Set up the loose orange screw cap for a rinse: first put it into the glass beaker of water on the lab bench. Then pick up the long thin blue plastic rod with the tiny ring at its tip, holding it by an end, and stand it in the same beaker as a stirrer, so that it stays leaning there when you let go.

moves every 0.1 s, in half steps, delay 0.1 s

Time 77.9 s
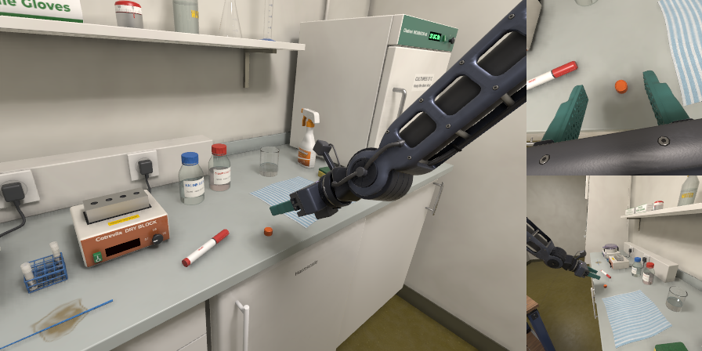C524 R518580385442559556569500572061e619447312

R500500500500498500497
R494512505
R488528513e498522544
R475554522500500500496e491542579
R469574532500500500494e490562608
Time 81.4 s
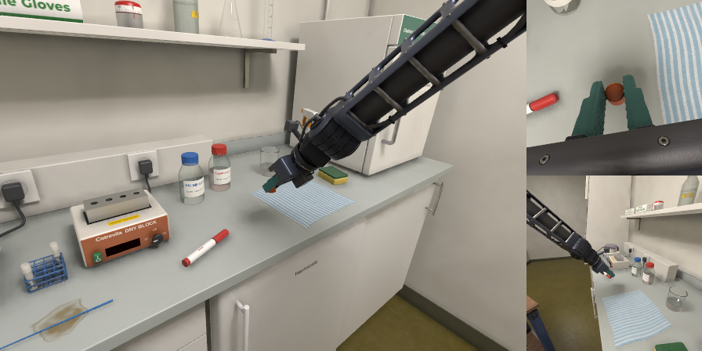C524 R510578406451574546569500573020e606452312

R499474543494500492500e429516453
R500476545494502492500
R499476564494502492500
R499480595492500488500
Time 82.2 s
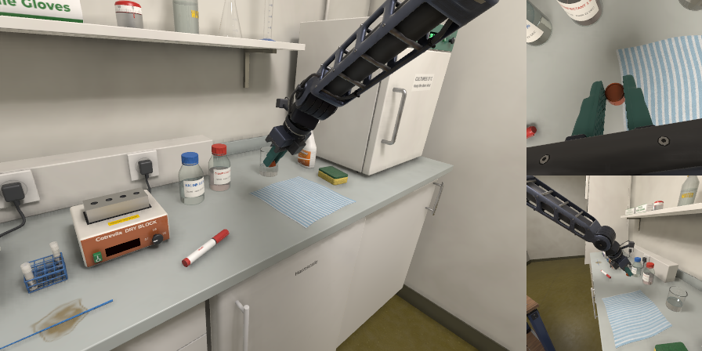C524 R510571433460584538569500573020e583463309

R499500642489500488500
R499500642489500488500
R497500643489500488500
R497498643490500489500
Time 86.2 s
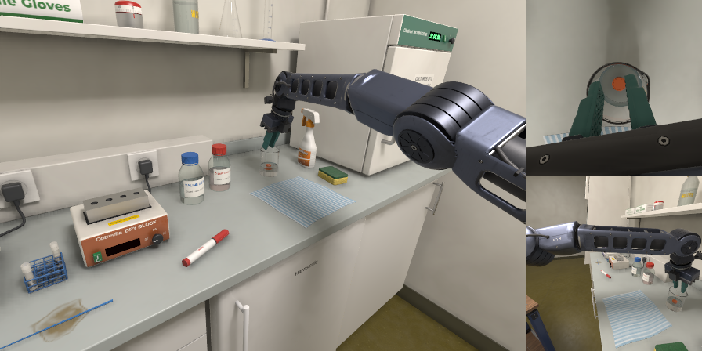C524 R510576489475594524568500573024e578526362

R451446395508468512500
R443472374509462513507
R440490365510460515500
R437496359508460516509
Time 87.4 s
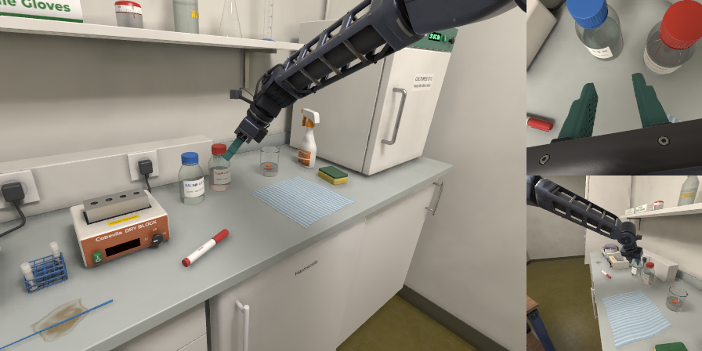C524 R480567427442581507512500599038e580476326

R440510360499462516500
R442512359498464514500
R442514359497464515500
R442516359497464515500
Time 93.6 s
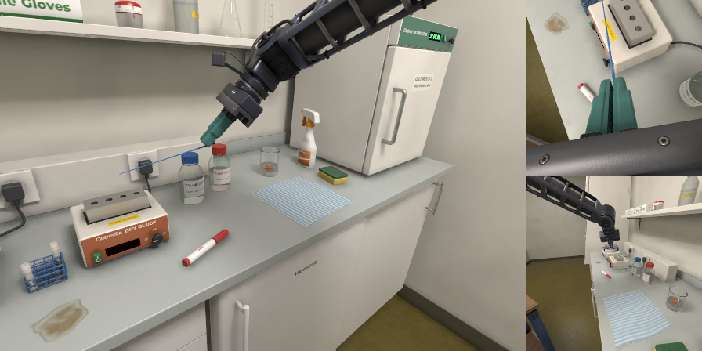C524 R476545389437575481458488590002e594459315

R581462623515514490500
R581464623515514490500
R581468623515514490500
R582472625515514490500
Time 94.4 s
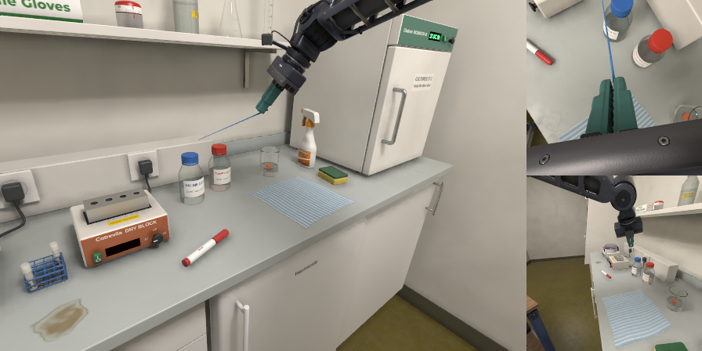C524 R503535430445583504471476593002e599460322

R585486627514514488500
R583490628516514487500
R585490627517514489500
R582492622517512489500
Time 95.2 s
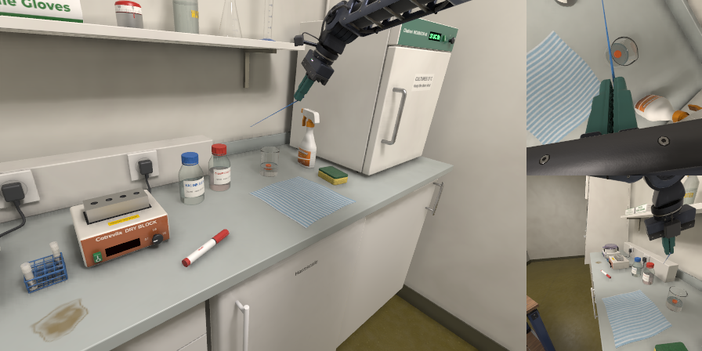C524 R531532469458587525480464591002e599471336

hold
R502498504
R500500500500500500500
hold
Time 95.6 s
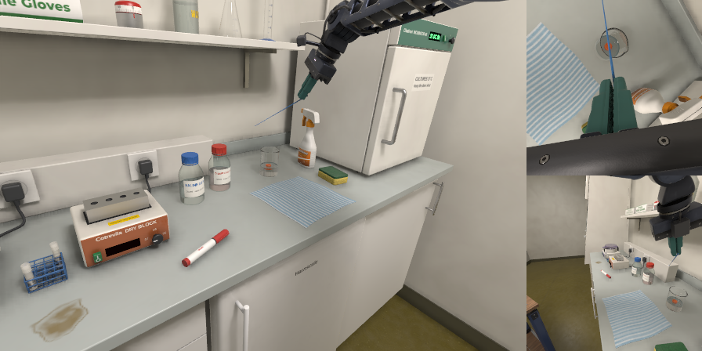C524 R533531472460588527480463591002e598473338

hold
R496504502502502495500
R496508505503504489500e470514493
R491514509507510478500e442528487
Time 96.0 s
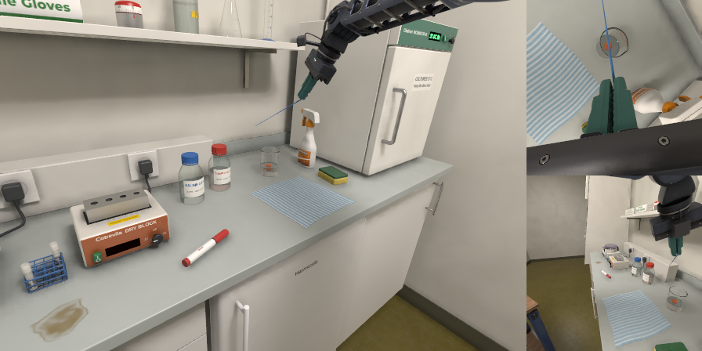C524 R533531472461588527480463591002e598473338

R491518513508512471500e420542485
R488518515510516463500e407556485
R488520515511516461500e402570487
R487520514510518459500e404582493
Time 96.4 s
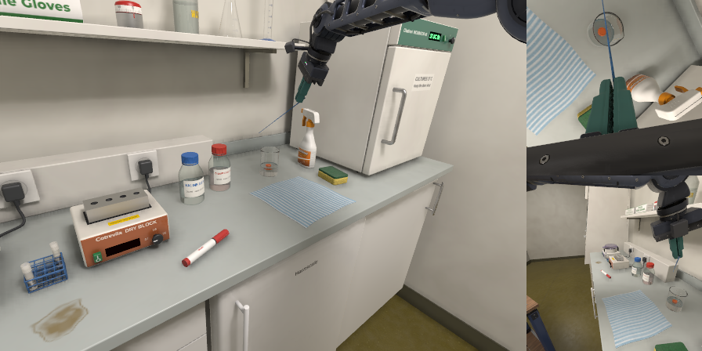C524 R531534475478592533481462591002e587479337

R487522514510518459500e409592502
R483538515509516460500e415602510
R482556514507514465500e421608513
R481574512503510476500e430600509
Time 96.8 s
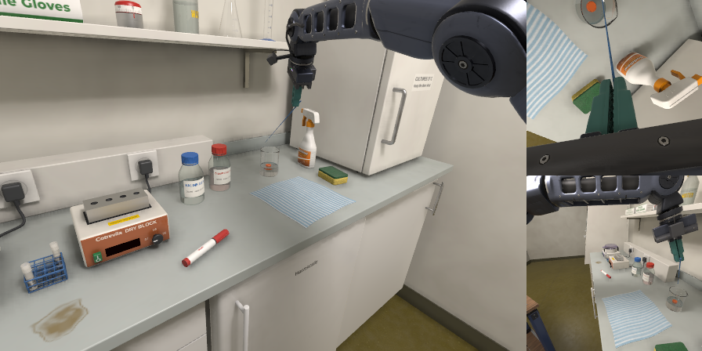C524 R529539477502592539480462591002e571493336

R483582511e445580503
R484580508
R487578509
R489568505
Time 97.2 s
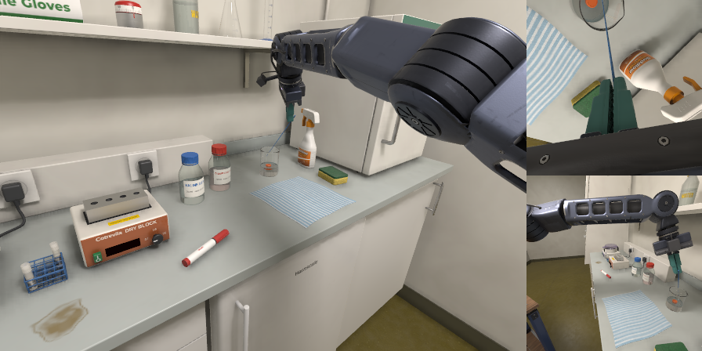C524 R526552479511591539481463591002e562508338

R491560505
R495548503
R496542502
R498526501
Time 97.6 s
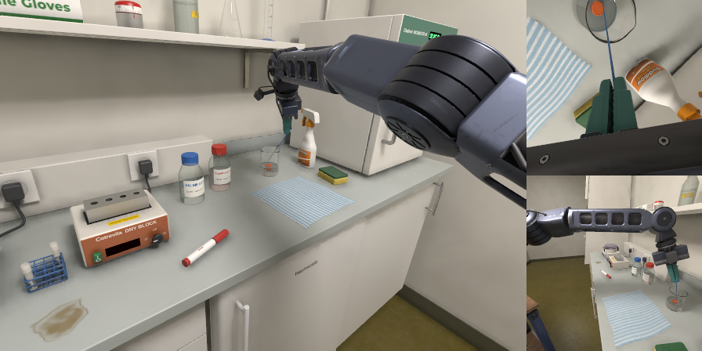C524 R525562480511591539481463591002e559512338

hold
R500502500
hold
hold
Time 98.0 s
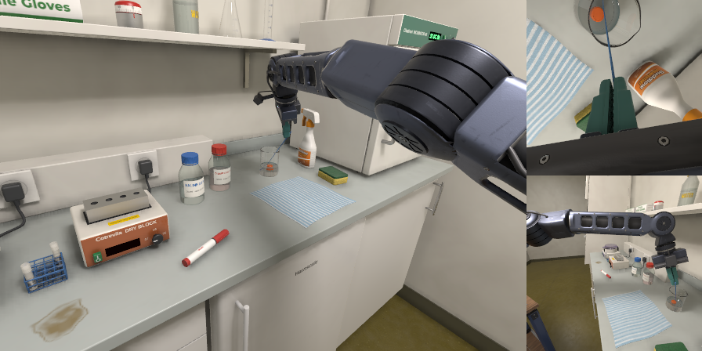C524 R525564480511591539481463591002e559513338

hold
hold
R500500500500500500533
hold
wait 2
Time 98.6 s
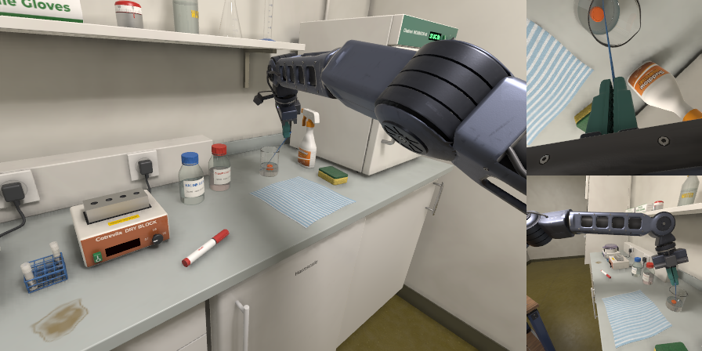C524 R525565480511591539481463591004e559514338

hold
hold
R502490495
R503476487
R506452472
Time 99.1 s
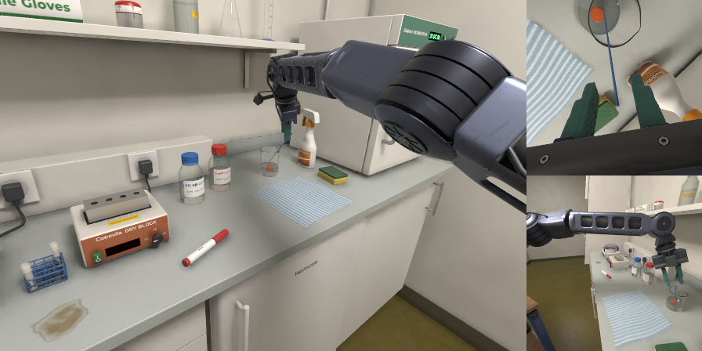C524 R525565480511591539481463591035e559513338

R511428456500500500503
R523412439500500500512
R539406426
R554412421500500500521
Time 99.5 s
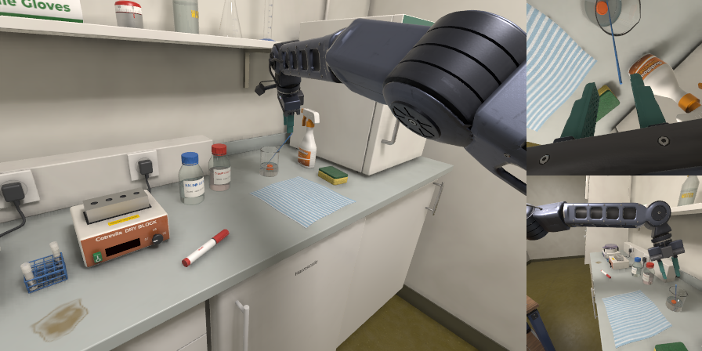C524 R526555474511591539481463591035e558505331

R560420420
R556434429500500500508
R543450444e505446435
R529468465e497474459
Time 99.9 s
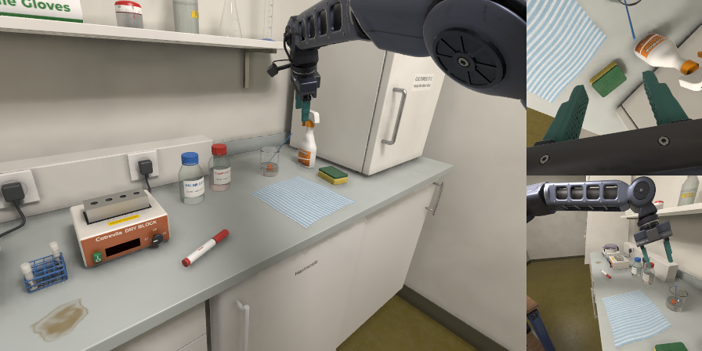C524 R535541461510591540481463591060e558490316

hold
R506494495
hold
hold
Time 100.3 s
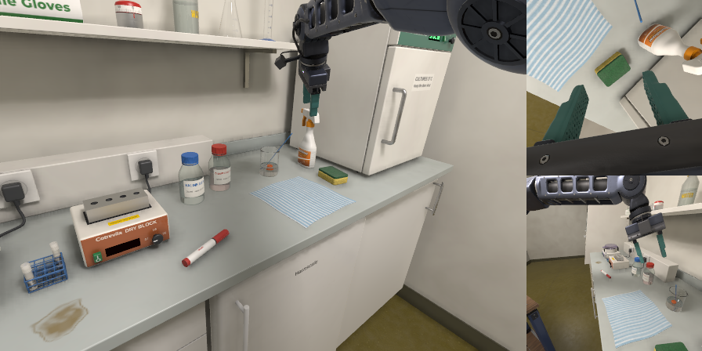C524 R539537456510591540481463591060e558486310

hold
hold
hold
hold
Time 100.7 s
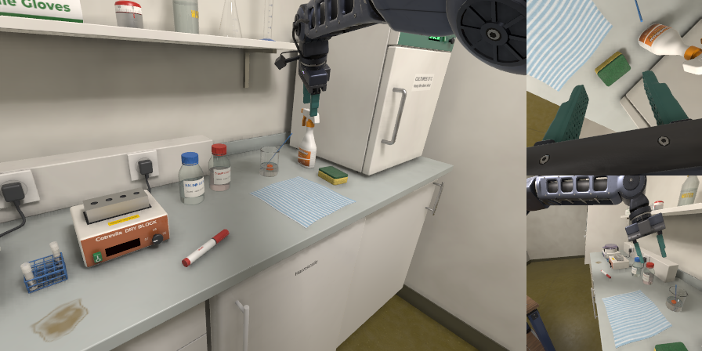C524 R539537456511591539481463591060e558486310

hold
hold
hold
hold
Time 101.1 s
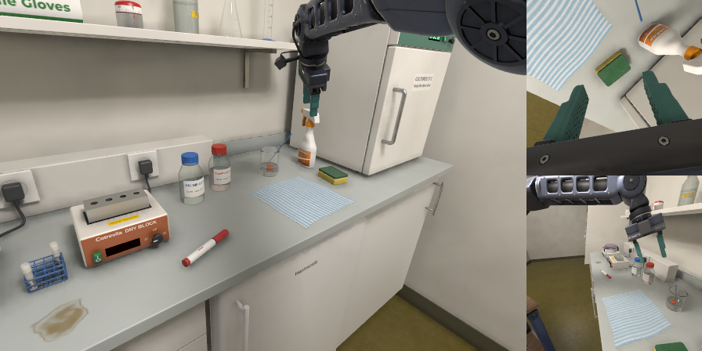C524 R539537456511591539481463591060e558486310

done
